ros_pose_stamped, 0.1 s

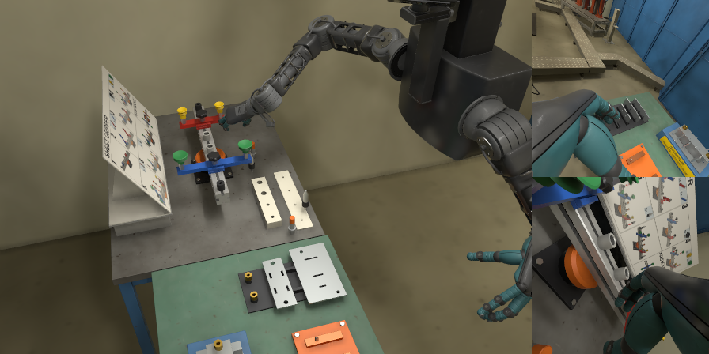R 493 -504 153, -10 -59 -80, 98 -18 1, 51, tips 15 14 124, 24 79 126, 7 80 125, -10 40 66. L 327 542 403, 64 -45 -62, -40 -89 24, 96, tips 15 12 123, 21 -106 124, 4 -106 125, -13 -107 122. Base. Camera 908 959 1202, -26 -71 -65, -93 36 -3
right_pose: {position: {x: 0.4931, y: -0.5043, z: 0.1530}, orientation: {x: 0.731, y: 0.606, z: -0.239, w: 0.205}}
right_gripper: {position: 0.0507}
right_thumb: {thumb_x: 0.0150, thumb_y: 0.0141, thumb_z: 0.1241}
right_index: {index_x: 0.0241, index_y: 0.0794, index_z: 0.1255}
right_middle: {middle_x: 0.0067, middle_y: 0.0801, middle_z: 0.1249}
right_ring: {ring_x: -0.0098, ring_y: 0.0400, ring_z: 0.0660}
left_pose: {position: {x: 0.3272, y: 0.5424, z: 0.4033}, orientation: {x: 0.890, y: -0.140, z: 0.387, w: 0.195}}
left_gripper: {position: 0.0960}
left_thumb: {thumb_x: 0.0150, thumb_y: 0.0120, thumb_z: 0.1231}
left_index: {index_x: 0.0211, index_y: -0.1057, index_z: 0.1242}
left_middle: {middle_x: 0.0040, middle_y: -0.1062, middle_z: 0.1253}
left_ring: {ring_x: -0.0126, ring_y: -0.1069, ring_z: 0.1215}
base: {forward: 0.0000, left: 0.0000, turn_left: 0.000}

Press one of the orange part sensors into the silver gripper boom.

right_pose: {position: {x: 0.4529, y: -0.4824, z: 0.1173}, orientation: {x: 0.741, y: 0.588, z: -0.252, w: 0.203}}
right_gripper: {position: 0.0510}
right_thumb: {thumb_x: 0.0152, thumb_y: 0.0138, thumb_z: 0.1241}
right_index: {index_x: 0.0241, index_y: 0.0796, index_z: 0.1255}
right_ring: {ring_x: -0.0098, ring_y: 0.0401, ring_z: 0.0658}
left_pose: {position: {x: 0.3272, y: 0.5424, z: 0.4032}, orientation: {x: 0.890, y: -0.140, z: 0.387, w: 0.195}}
base: {forward: 0.0000, left: -0.0001, turn_left: 0.000}
